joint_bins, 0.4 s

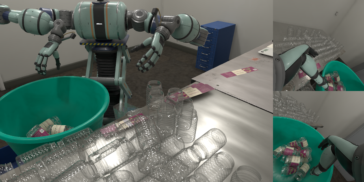R joints 111 47 -106 144 -123 97 -65, 434 -178 909, 13 -4 -99, 94 -32 14, 80, tips 15 -1 124, 21 94 126, 4 94 125, -13 95 121. L joints 54 71 -32 116 -97 58 -96, 550 257 1028, 18 -82 -54, -93 -32 18, 96, tips 15 12 123, 21 -104 125, 4 -106 126, -13 -107 121. Torso joints 276. Camera 1375 352 1353, -86 -10 -50, -11 99 -2

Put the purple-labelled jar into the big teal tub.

done
